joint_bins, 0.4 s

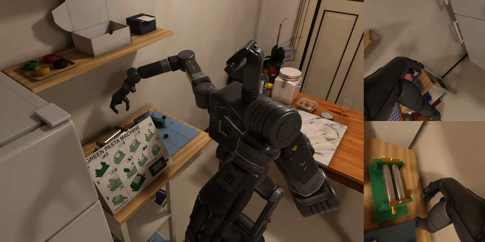R joints 78 119 -89 97 93 -46 3, 231 -680 220, -5 2 -100, 91 -42 -5, 43, tips 15 18 124, 24 76 125, 7 76 125, -10 40 66, -22 39 59. L joints 114 36 -48 63 63 -113 17, 513 322 622, 0 0 -100, -100 0 0, 96, tips 15 12 123, 21 -106 124, 4 -106 125, -13 -107 122, -28 -104 102. Torso joints 362. Base. Camera 746 514 1090, -50 -62 -61, -77 63 -2

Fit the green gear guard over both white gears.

116 139 127 150 72 126 225 117 128 128 128 128 128 128 127 128 128 128 128 128 128 128 128 129 128 128 127 128 128 128 255 128 128 128 128 128 128 128 128 128 128 128 128 128 128 128 127 128 128 128
